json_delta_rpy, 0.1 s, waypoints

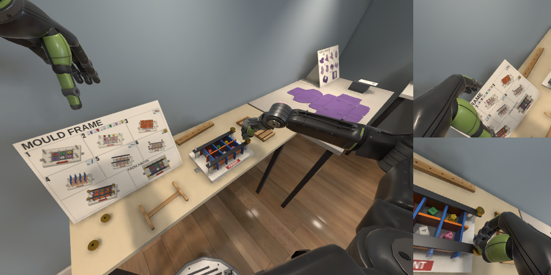R 518 -346 92, 2 -1 -100, 100 0 2, 0, tips 27 51 118, 23 57 125, 7 59 125, -10 43 56, -22 41 51. L 444 127 424, 0 0 -100, -100 0 0, 96, tips 15 12 123, 21 -106 124, 4 -106 125, -13 -107 122, -28 -104 102. Base. Camera 104 -24 549, 70 -22 -68, -29 -96 0

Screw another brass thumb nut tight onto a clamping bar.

{"right": {"position": {"x": -3.7, "y": -4.4, "z": -1.4}, "rotation": {"roll": -0.6, "pitch": 0.6, "yaw": -0.4}, "grip": 0.03, "thumb": {"thumb_x": -9.0, "thumb_y": -17.0, "thumb_z": 5.0}, "index": {"index_x": 1.0, "index_y": 6.0, "index_z": 0.0}, "middle": {"middle_x": -1.0, "middle_y": 4.0, "middle_z": -1.0}, "ring": {"ring_x": 0.0, "ring_y": -2.0, "ring_z": 6.0}, "little": {"little_x": 1.0, "little_y": -1.0, "little_z": 3.0}}, "left": {"position": {"x": 0.3, "y": 0.2, "z": -0.2}, "rotation": {"roll": 0.0, "pitch": -0.1, "yaw": 0.0}}, "base": {"forward": -0.1, "left": 0.1, "turn_left": 0.0}}
